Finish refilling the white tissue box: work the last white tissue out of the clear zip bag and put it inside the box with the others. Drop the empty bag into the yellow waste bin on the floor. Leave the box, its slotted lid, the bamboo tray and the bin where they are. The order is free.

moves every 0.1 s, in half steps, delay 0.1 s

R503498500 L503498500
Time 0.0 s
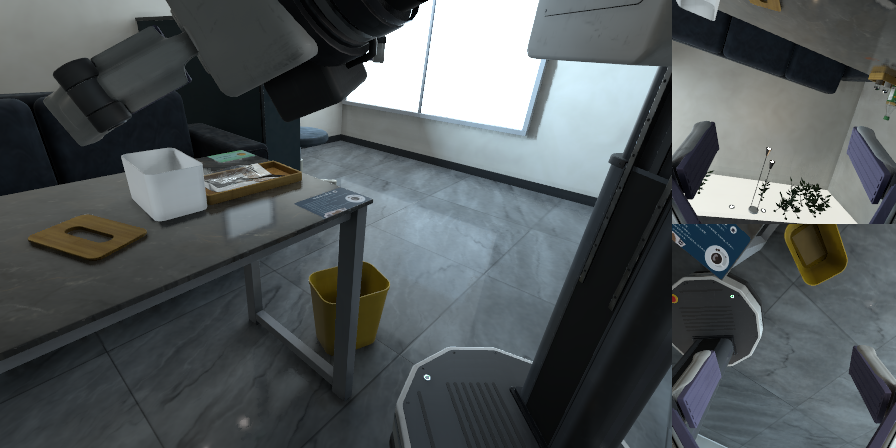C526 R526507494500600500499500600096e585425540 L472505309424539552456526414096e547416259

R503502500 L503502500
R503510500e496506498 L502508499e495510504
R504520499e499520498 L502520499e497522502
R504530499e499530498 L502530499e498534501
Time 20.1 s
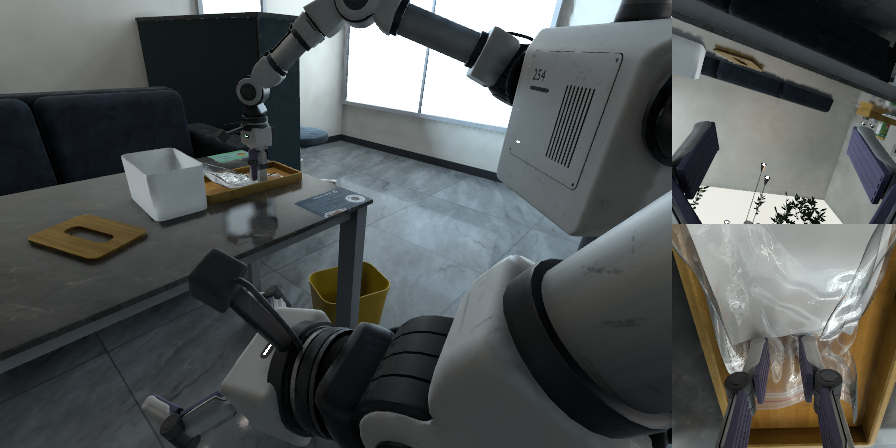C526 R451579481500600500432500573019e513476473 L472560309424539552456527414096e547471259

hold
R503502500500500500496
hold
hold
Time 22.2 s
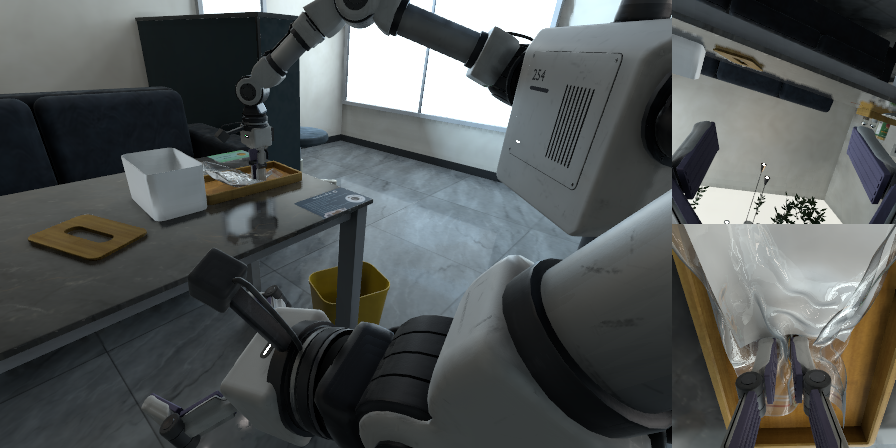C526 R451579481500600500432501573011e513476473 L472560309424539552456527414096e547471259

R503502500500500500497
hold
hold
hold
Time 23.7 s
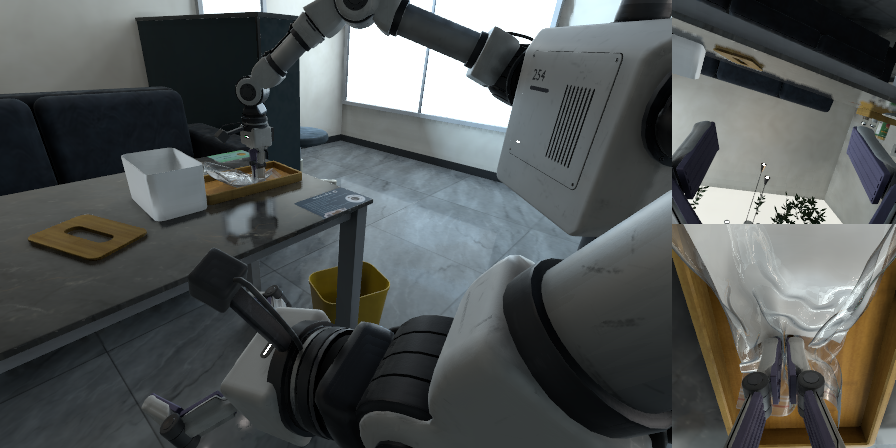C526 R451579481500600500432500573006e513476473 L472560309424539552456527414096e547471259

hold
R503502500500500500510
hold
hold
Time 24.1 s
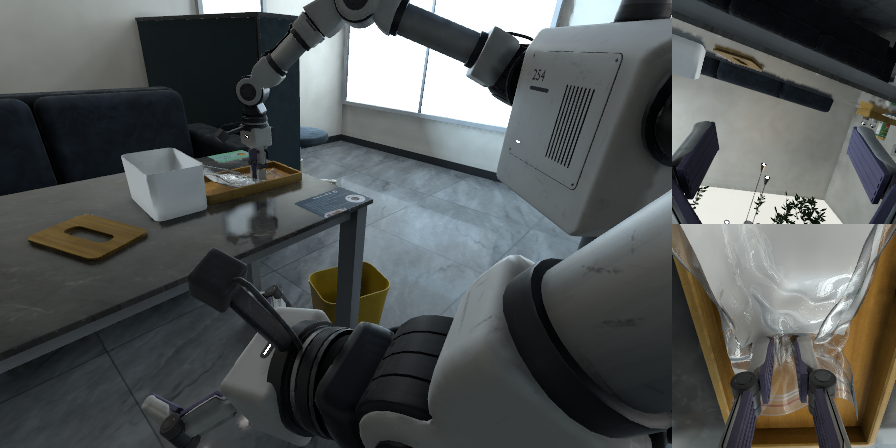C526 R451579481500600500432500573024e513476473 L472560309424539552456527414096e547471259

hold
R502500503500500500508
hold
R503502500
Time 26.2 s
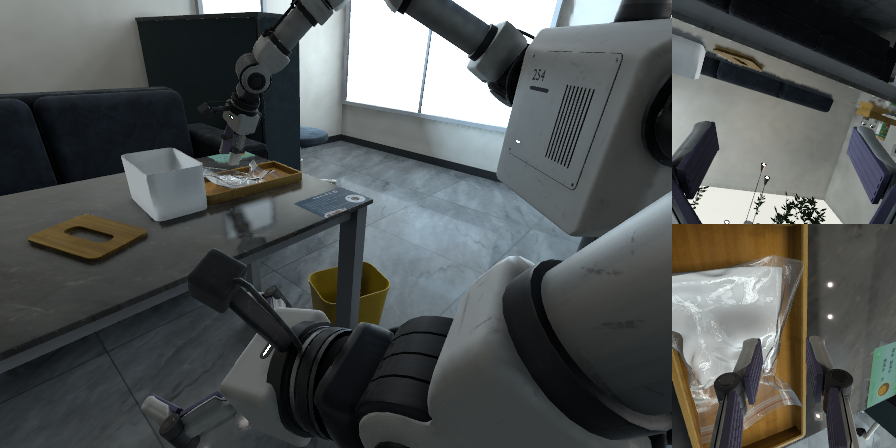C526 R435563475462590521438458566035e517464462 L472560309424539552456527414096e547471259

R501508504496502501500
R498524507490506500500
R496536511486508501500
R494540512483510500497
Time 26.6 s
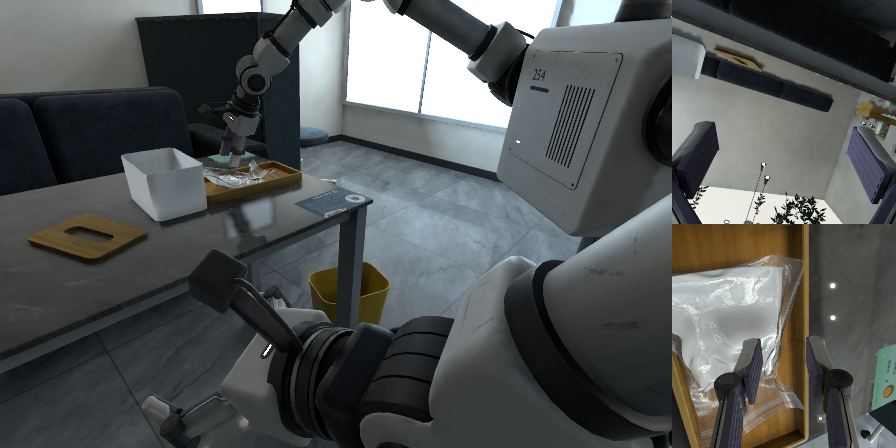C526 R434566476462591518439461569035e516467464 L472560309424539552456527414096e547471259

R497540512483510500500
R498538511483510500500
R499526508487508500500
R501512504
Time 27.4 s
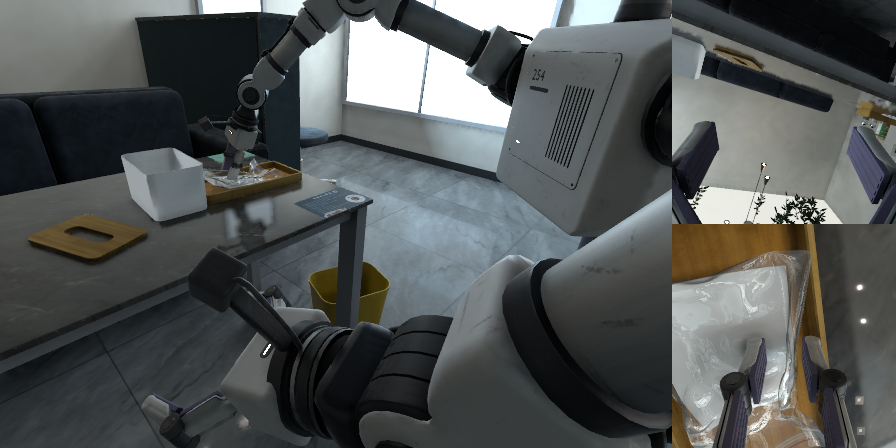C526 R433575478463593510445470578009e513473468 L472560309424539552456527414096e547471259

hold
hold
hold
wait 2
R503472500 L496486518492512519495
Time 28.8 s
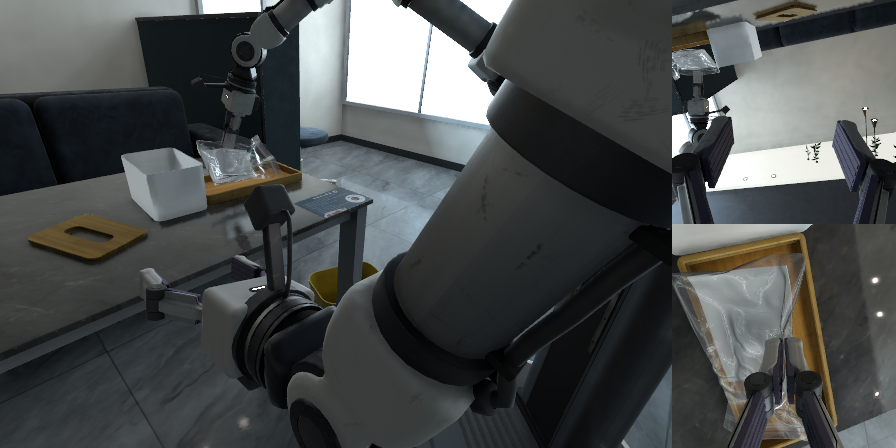C526 R436553470470595503449481584002e520460465 L467549325433513574426473438074e534470272

R533454425470520480500 L489470546482530546496
R534452422470520480500 L489470546482530546500
R534452422470520480500 L491470544482530546495
R532452423470520480500 L491470544481532547500
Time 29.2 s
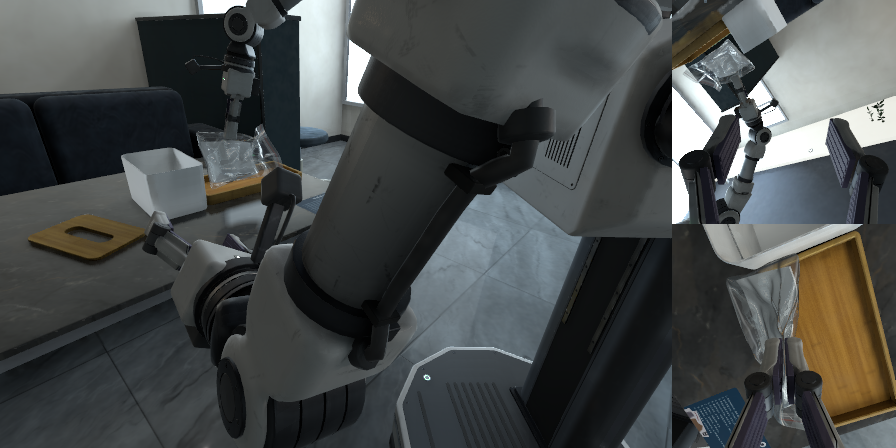C526 R443544455481598489461503592002e523454460 L464544334448505585429443459065e527470281

R533452420469520478500 L489470546481532547496
R533452420469520478500 L489472546481530547500
R534452419469520478500 L491472544481530547495
R535452421470522480500 L491472544481532547500
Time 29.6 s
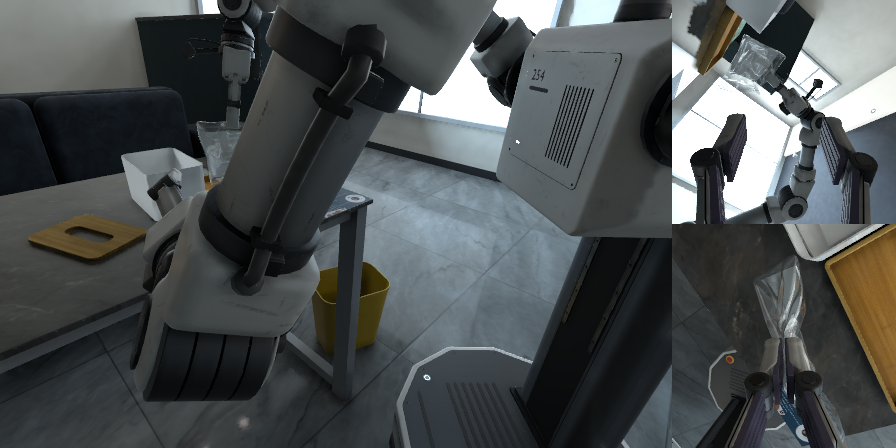C526 R449534439492596472476525594002e526450455 L461538343467503594446418483055e522470291

R534450422470520480500 L490470543481532547496
R534450422470520480500 L489470546481532547500
R530454427471520482500 L489472546482530546495
R521470452480514487500 L491472544482530546500
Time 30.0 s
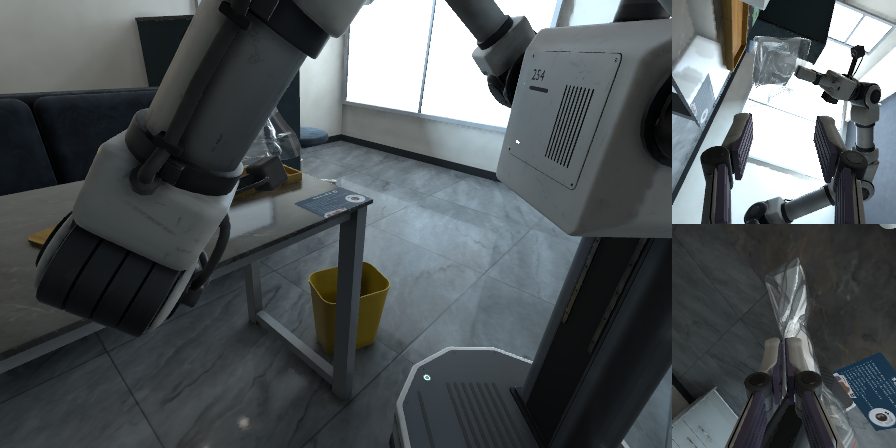C526 R455525424498590455493544589002e529446450 L459533352487509599474404505046e519468301

L490474540483528543500
L493482528487518530500
R501500502
hold
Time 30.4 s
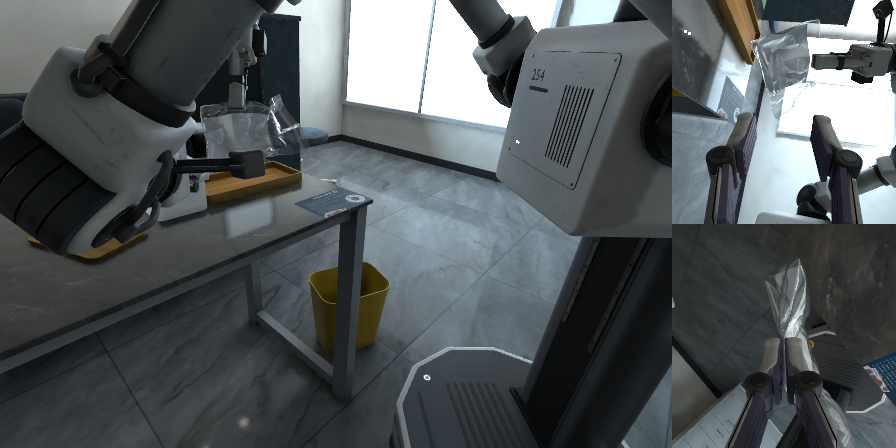C526 R456522419500587450499550587002e530445448 L457529359500518598500402518044e517467309

hold
hold
hold
hold
L504496502
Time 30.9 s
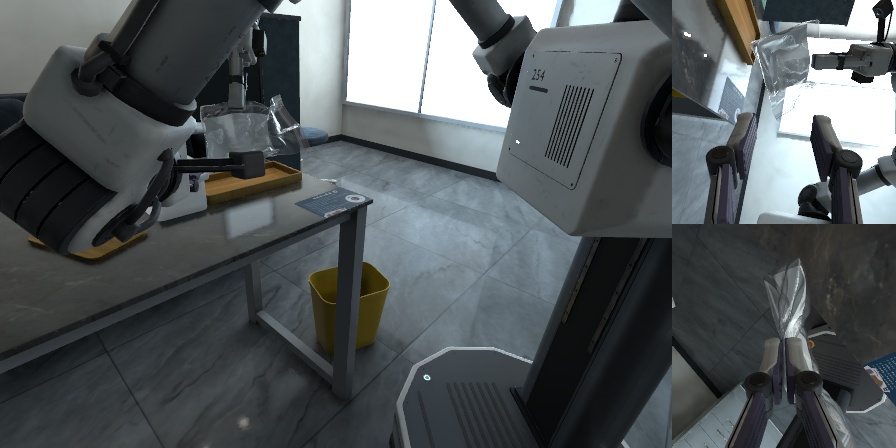C526 R456522419500587450499550587002e530445448 L457529358499517598500402517044e517467310

hold
hold
hold
R503498500
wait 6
R503498500498504497500 L503498500500500497500
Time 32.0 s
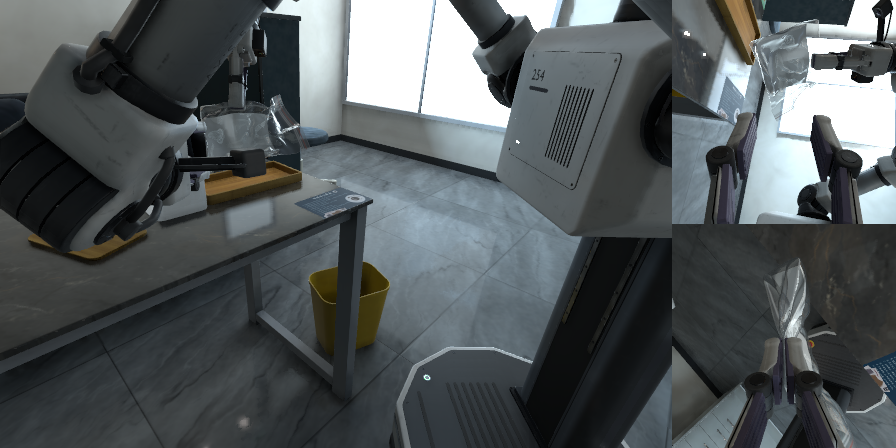C526 R456522419500587450499550587002e530445448 L457529358499517598500402517044e518467310

R503498500495522484500 L504494505502500479500
R504498499494540469500 L504490509504498459503
R504498499494552462500 L507488512505496446503
R503498498493554460500 L507488512505494444500
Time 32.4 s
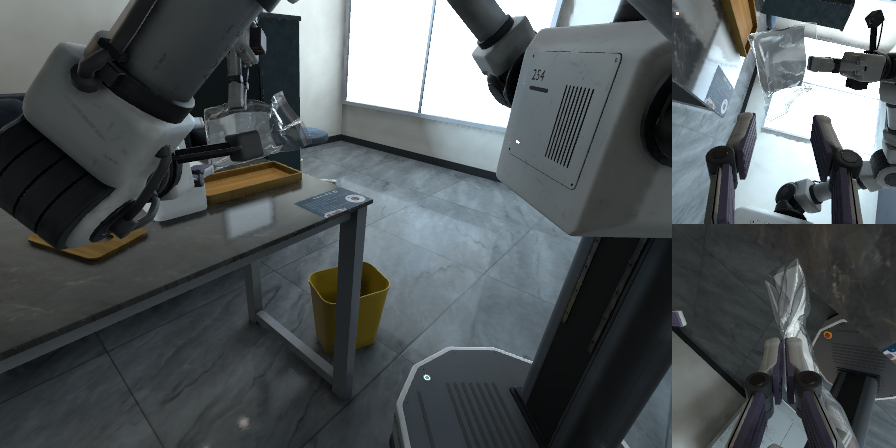C526 R457522419503585447528550582002e529446449 L458527360502515599477404515047e517467311

R503498498493554460500 L506486511505494444500
R503498498493554460500 L506486511506494445500
R504498499493556460500 L506488511506496445500
R506498498493556460500 L506488511506496445500
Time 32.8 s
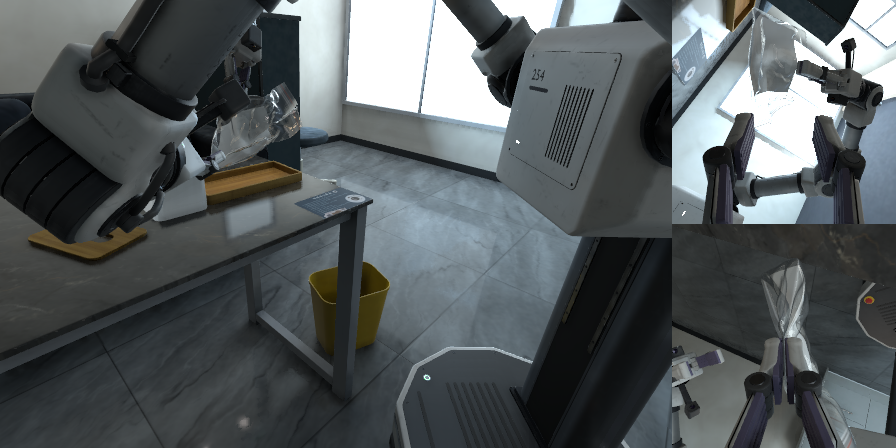C526 R457522418505581442564542564002e528447450 L458525362503511599445417511047e517467312

R506498498493556460500 L504486512506496445500
R503498498493554460500 L506486511506494445503
R503498498493554460500 L506488511505494444500
R503498498491554459500 L504488509505494444500
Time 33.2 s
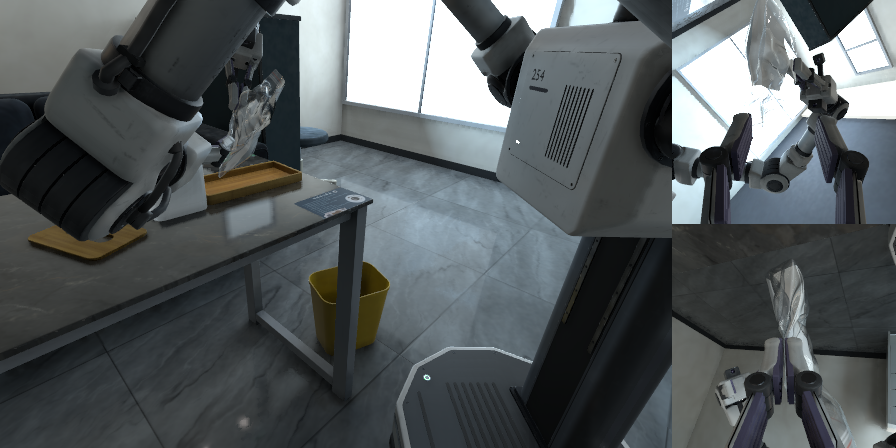C526 R457522418503577436594519528002e528447453 L459523364502506600415448505050e517467313

R503496498486546465500 L506488511506496445500
R504496495477536472500 L504486512506496445500
R505496494464522482500 L504486512506496445500
R507496492451508492500 L503488510506496448500
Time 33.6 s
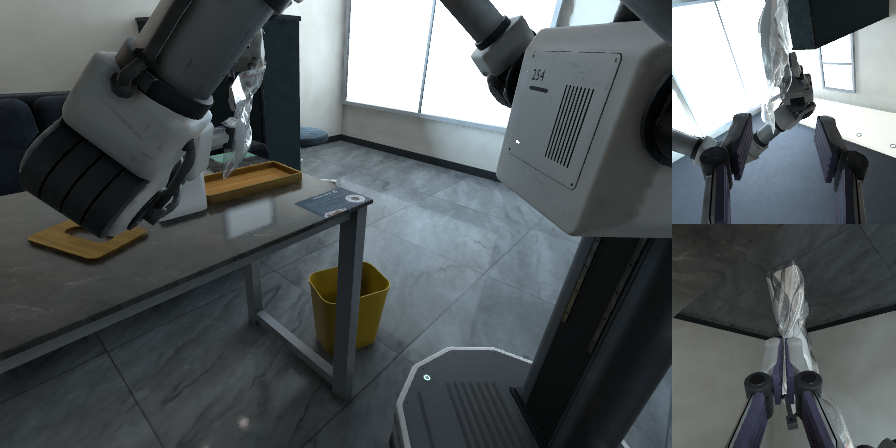C526 R458522417501569427600502502002e528447455 L459521366501502600402480501050e517466314

R507496492446500498500 L505492506504496465500
R505494494444500499500
R507494492443500501500 L503498500
R507494492443500501500
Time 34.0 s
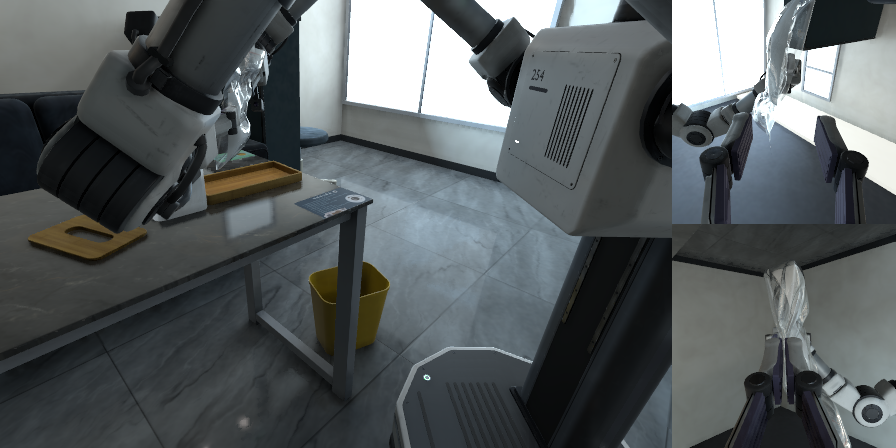C526 R458521415501534406600500500002e523455464 L459520367499499600400500499050e518465315

R507494492443500501500
R506492495447500500500
R505494496463500501500
hold
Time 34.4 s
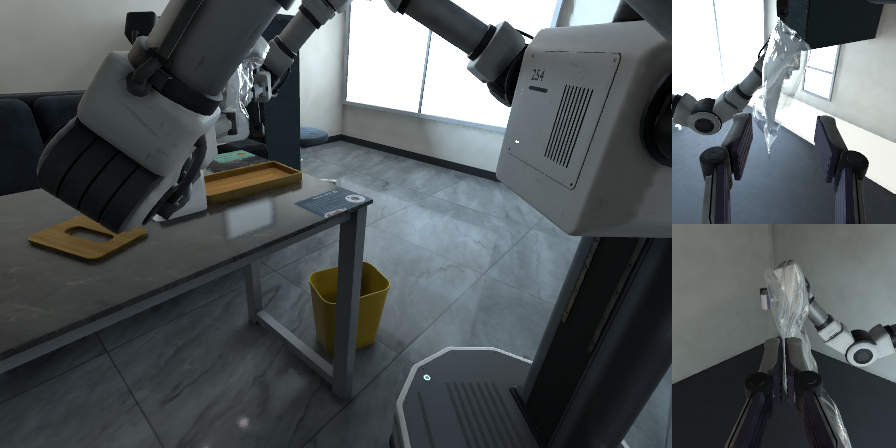C526 R459520414500503400600499500002e518463466 L459520367499500600400500499050e517465315

hold
R504498499
hold
hold
hold
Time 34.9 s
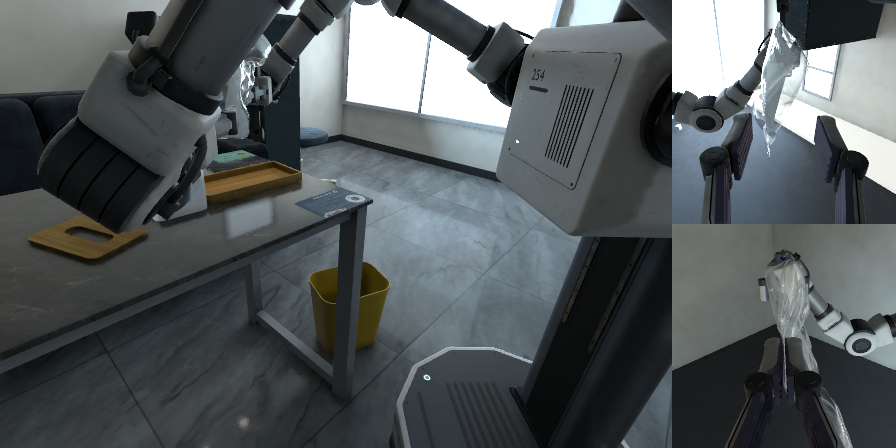C526 R459520414501499400600500501002e517466466 L459520367499499600400500499050e517465315

R502498499
hold
R503498498
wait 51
L498494511488510501495
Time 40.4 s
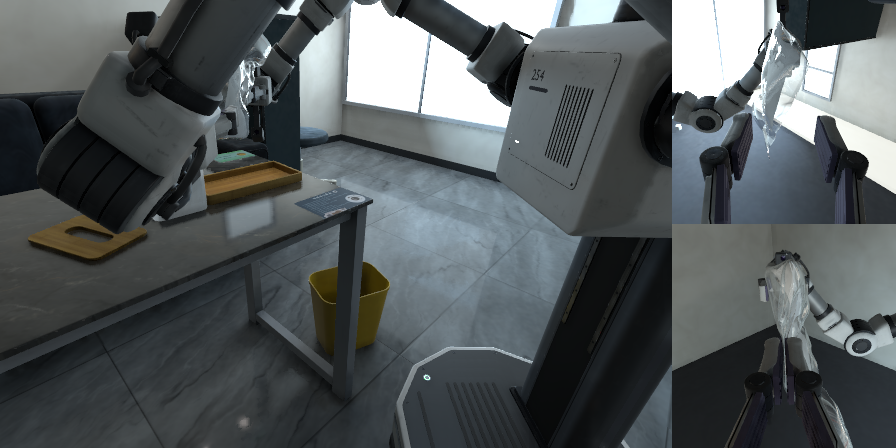C526 R459520414501499400600500501002e517465466 L459520367499499600400500499050e517465315

L494488525480520503489
L490486533472524503500
R501498502 L490486533471524504495
L491486532471524504500
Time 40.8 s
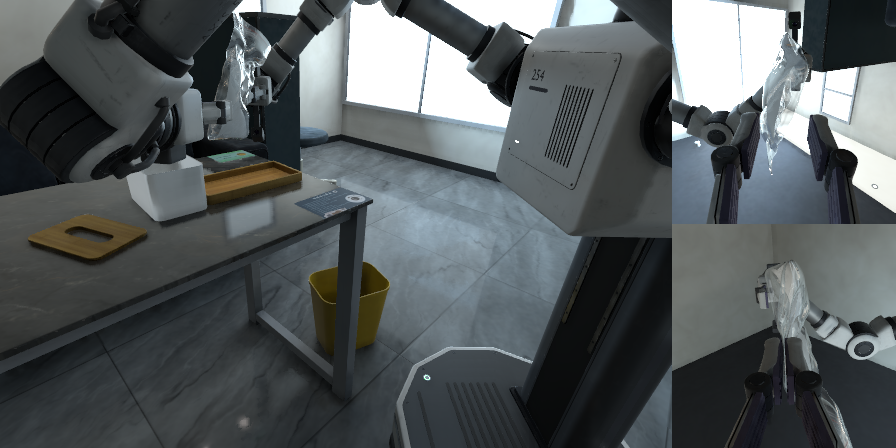C526 R459520414501499400600500501002e517465466 L457518373514516598401499514033e517465322

L491486532472524503495
L491486532472524503500
L490486530474524505494
L490486530474524505500
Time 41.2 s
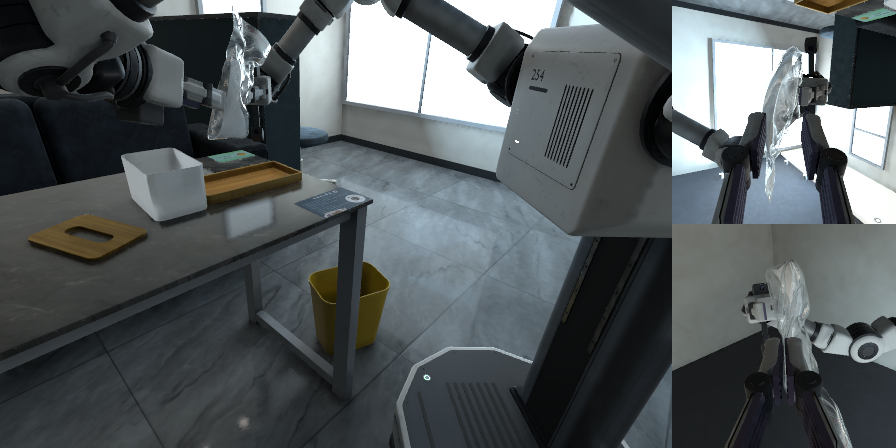C526 R459520414500499400600500500002e517465466 L455516378528533590404501529025e515468327

L492486529475522504500
L496490518484514502500
hold
L504498499
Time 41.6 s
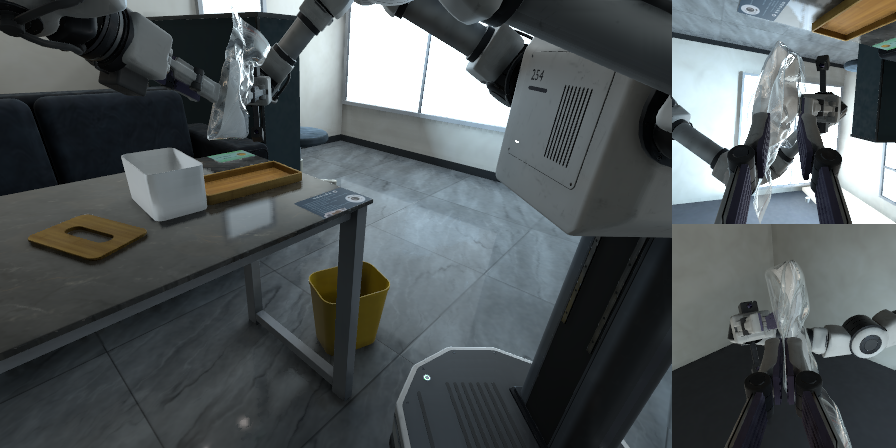C526 R459520414501499400600500501002e517465466 L453514383538547580409504541022e511478334

hold
hold
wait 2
L506500498
hold
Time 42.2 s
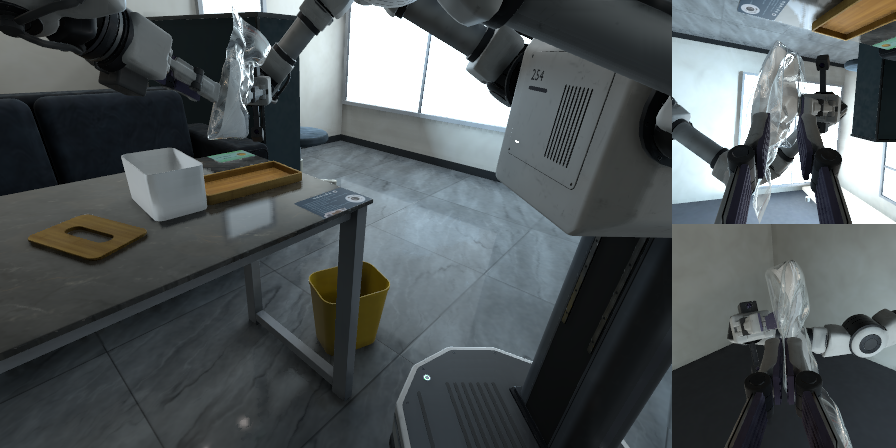C526 R459520414501499400600500501002e517465466 L453514383538546580409504541022e511477334

L506498498
hold
hold
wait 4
L510504507
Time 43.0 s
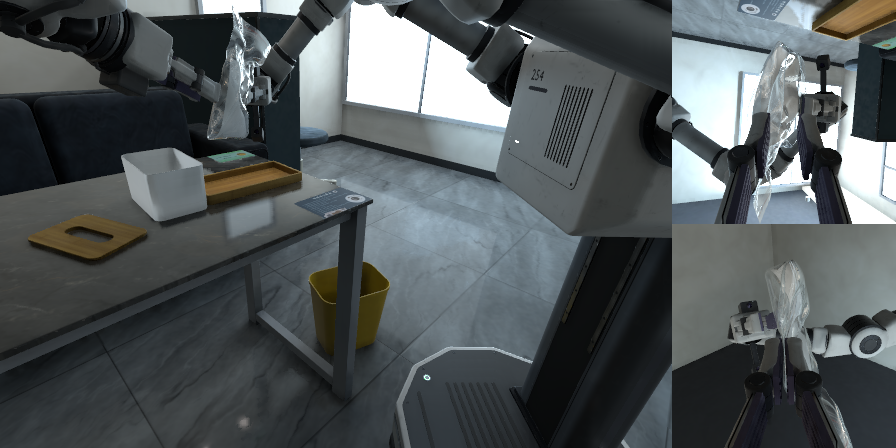C526 R459520414501499400600500501002e517465466 L453514383538546580409504541022e512477334

L516510518
L519514526
L519514526
L514508515
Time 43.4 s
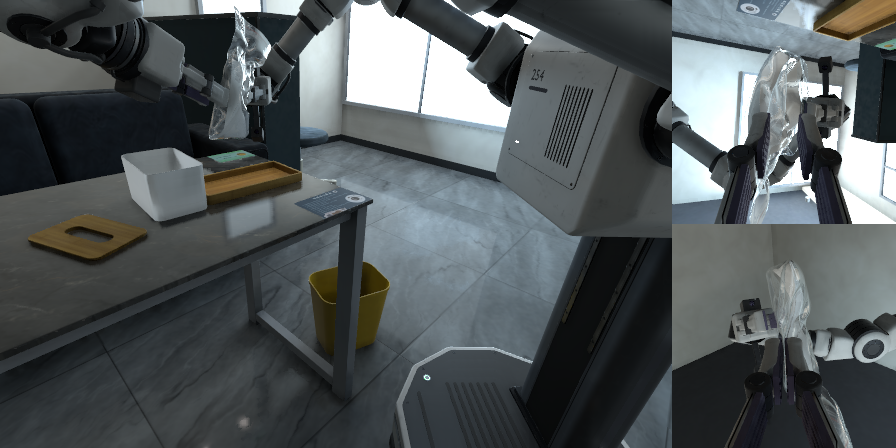C526 R459520414501499400600500501002e517465466 L456516387538546581409504541022e513474337

hold
hold
L503498498500500500478
hold
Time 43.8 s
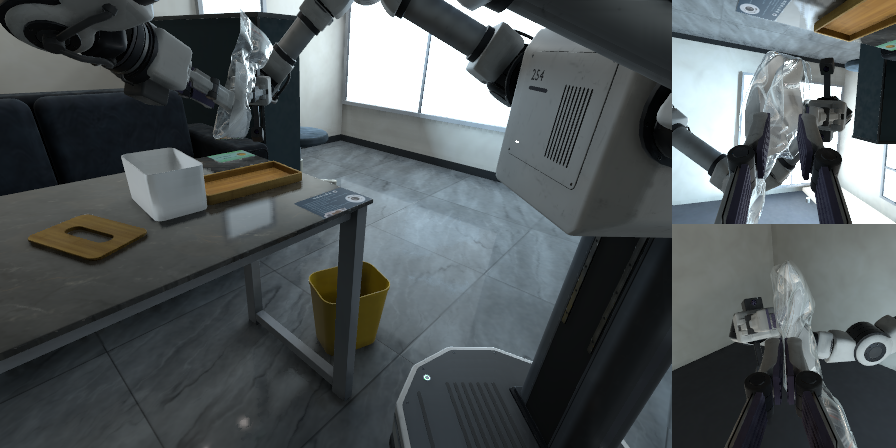C526 R459520414501499400600500501002e517465466 L456517388538546581409504540022e513474337

hold
hold
hold
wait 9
L505498494502490499500
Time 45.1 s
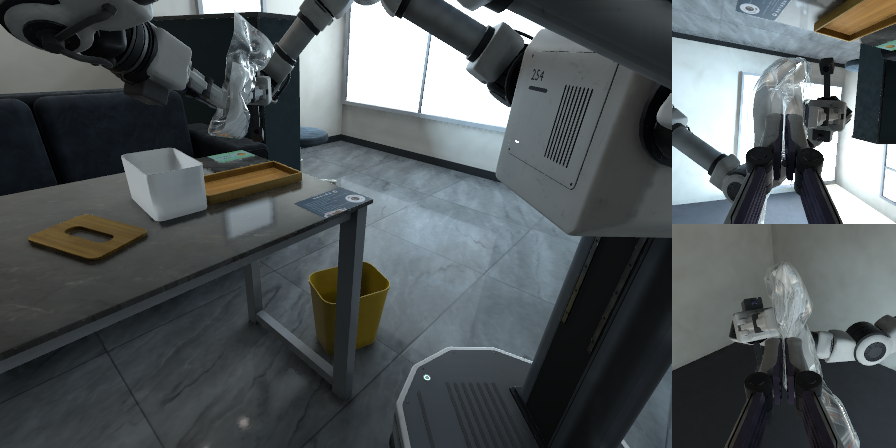C526 R459520414501499400600500501002e517465466 L456517388538546581409504540002e513474337

L506498488506480498500
L505496484507474500500
L506498481507474500500
L504498482507474500500
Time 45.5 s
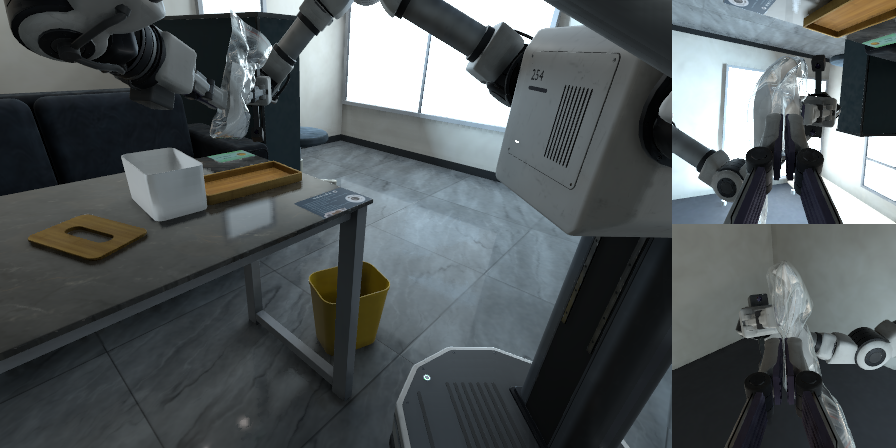C526 R459520414501499400600500501002e517465466 L457517386527542587404503528002e517465334

L504498482507474500500
L504498482507474500500
L505498484506476498500
L504498489
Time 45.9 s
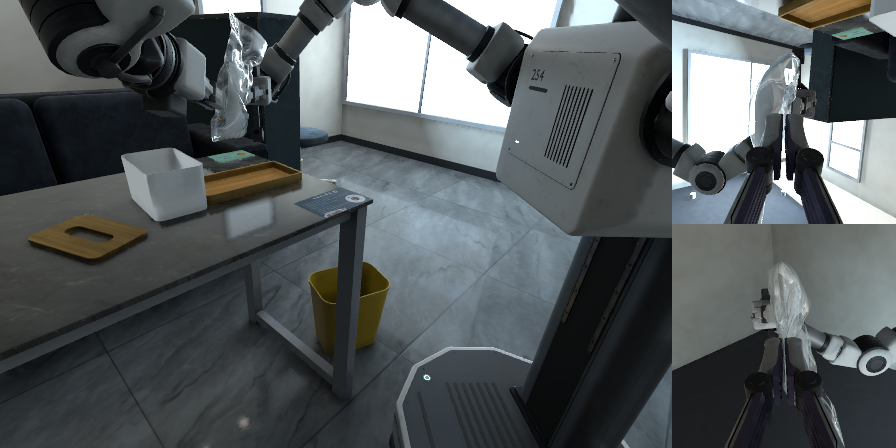C526 R459520414501499400600500501002e517466466 L457517382511537592401503511002e521457331

L502498493500494500500
L500498497
L502498499
hold
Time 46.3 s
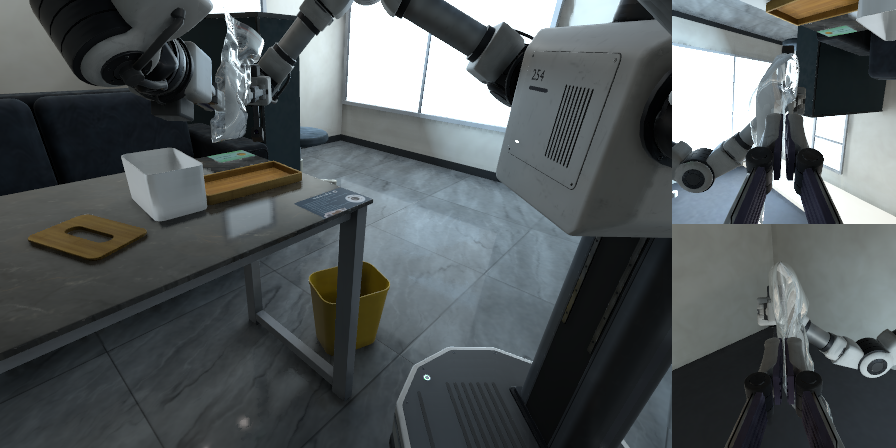C526 R459520414501499400600500501002e517466465 L457517382507536593400503506002e522456330

hold
hold
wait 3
R504498499500520500500 L504498499500480500500
R506498498500540500500 L506498501501462502500
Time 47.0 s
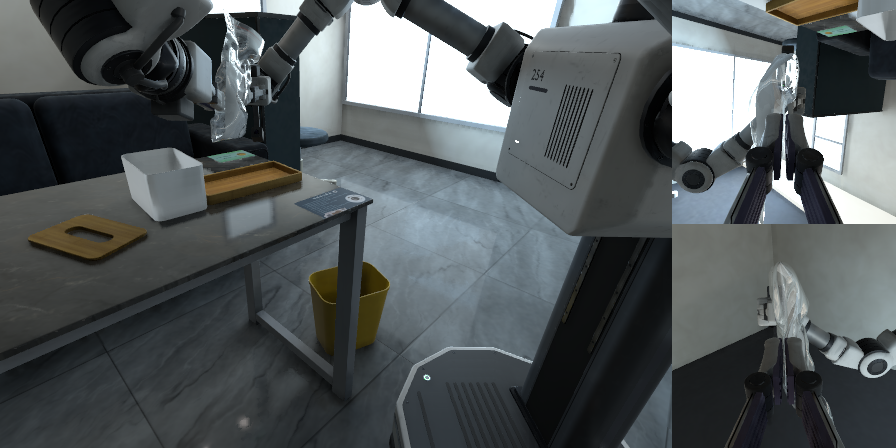C526 R459520414501499400600500501002e517465466 L457517382507536593400503506002e522456330

R512496499503550500500 L510496500500450500500
R513496498503550500500 L513496500498450501500
R509498496502550499500 L508498501497450500500
R506500495500550500500 L507500502499450498500
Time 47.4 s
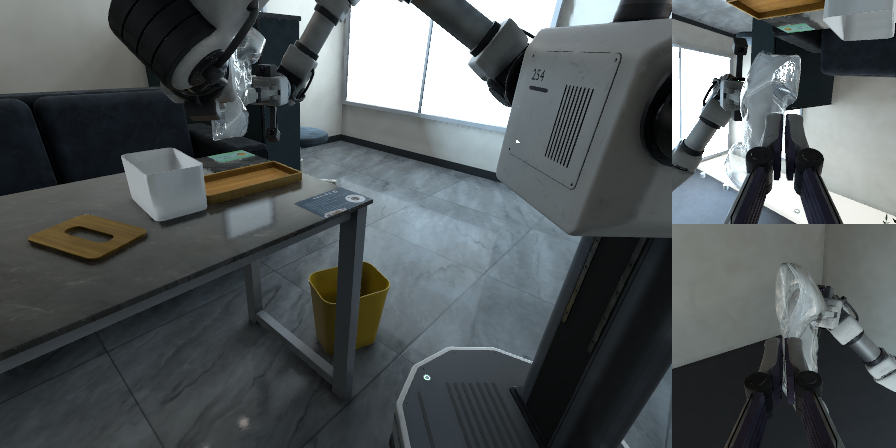C526 R460519413471499404596500471002e523456467 L458516382480536591403503477002e530446332

R505500496500550500500 L507500502500450500500
R506498495500548500500 L507500502500450500500
R506498495502540499500 L507500502498458501500
R505498494502532499500 L505498504500468500500
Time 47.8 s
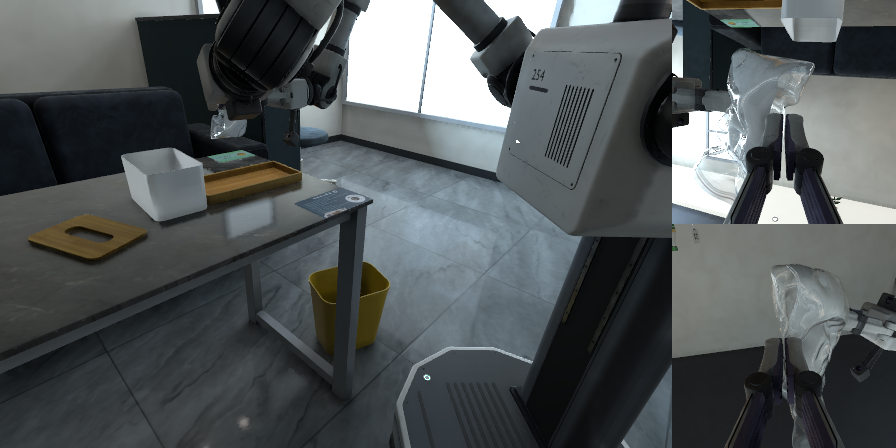C526 R461520413441499420580499441002e527448459 L459517383450536579416503446002e540439343

R503500490500528500500 L502498503500480500500
R503498490500524500500 L501500502500490500500
R502498493501516502500
hold
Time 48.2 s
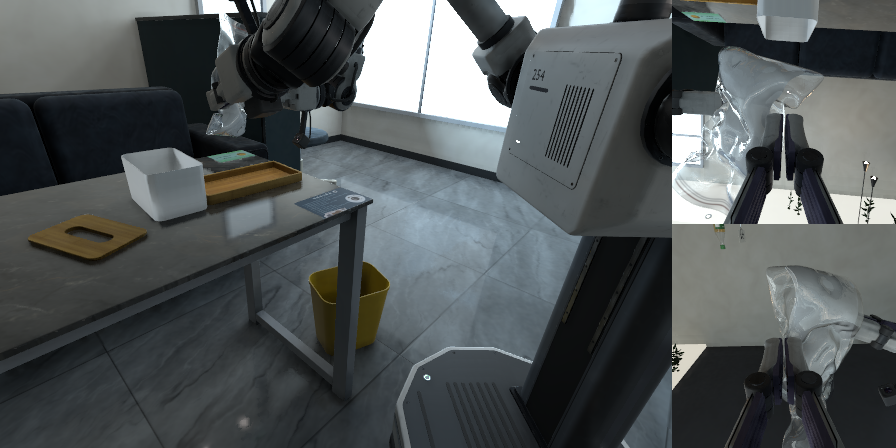C526 R462520411425500434566499425002e530445445 L459517383438536570426503433002e545437352

hold
hold
hold
hold
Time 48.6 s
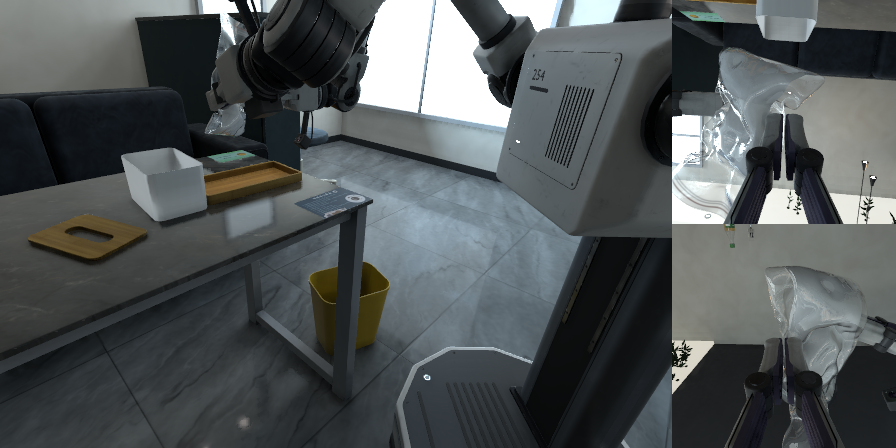C526 R462520411424500435565500424002e530445444 L459517383438536570426503433002e545437352

L502498499
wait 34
R499498488 L499498496
R494498479 L494498492
R492498473 L492498486
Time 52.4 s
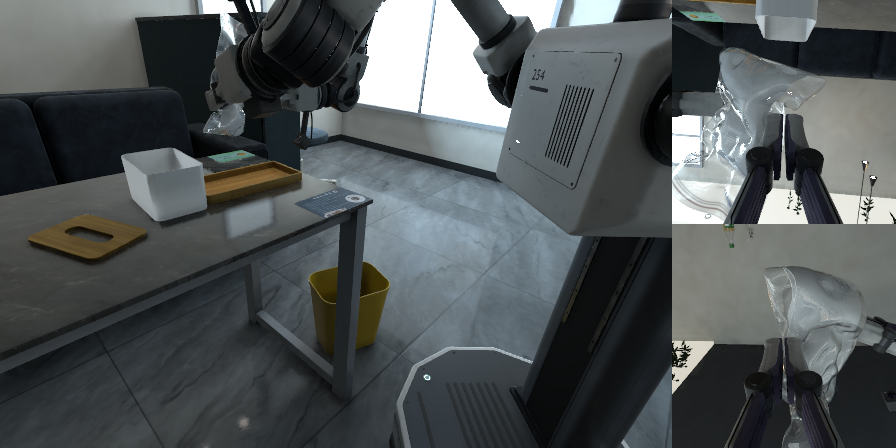C526 R461520410424500435565500424002e530445443 L459517383438536570426503433002e544437352

R492498473 L492498486
R492498473 L493498488
R494496475 L493498490
R492496476 L493498488
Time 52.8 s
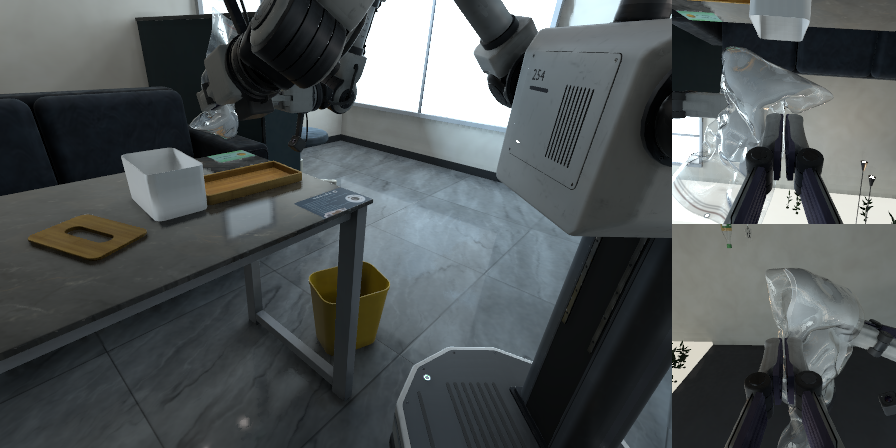C526 R459519404424500435565500424002e531447434 L457517380439536570426503433002e542437347

R492496476 L494498489
R495498484 L497498492
hold
hold
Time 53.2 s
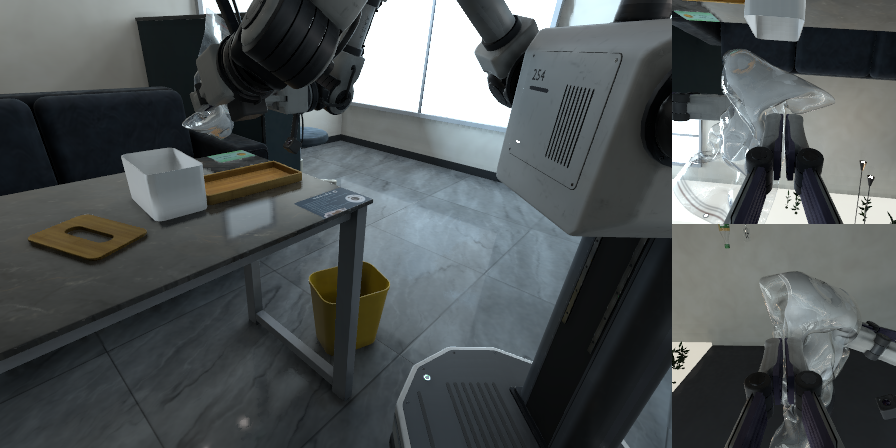C526 R458519401424500435565500424002e531447429 L456517378438536570426503433002e542438345

R503498500
hold
hold
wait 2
R504498502498500501522
